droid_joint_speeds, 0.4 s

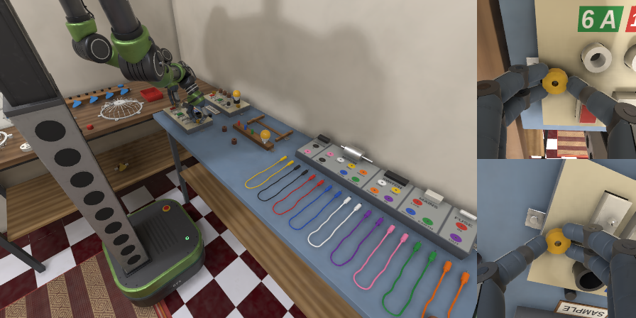R joints -47 12 61 -35 -89 -62, 419 40 850, -1 4 -100, -42 91 4, 14, tips 0 -17 144, 12 14 145, -12 15 145. L joints 20 -2 79 34 -93 62, 417 276 850, 1 4 -100, -9 -100 -4, 16, tips 0 18 145, 12 -16 146, -12 -15 146. Torso joints 828. Base. Camera -31 -824 1413, 48 59 -65, 77 -64 0

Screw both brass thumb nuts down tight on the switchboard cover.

[0.22, 0.25, -0.37, 0.96, -0.48, 1.64, 1.00, 0.000, 0.000, 0.000, 0.000, 0.000, 0.000, 0.000, 0.003, 0.002, -0.28, 0.17, -0.20, -0.94, -0.54, -1.66, 0.99, 0.000, -0.007, -0.002, 0.000, 0.008, -0.003, 0.000, 0.004, -0.002, 0.000, 0.000, 0.000, 0.000]
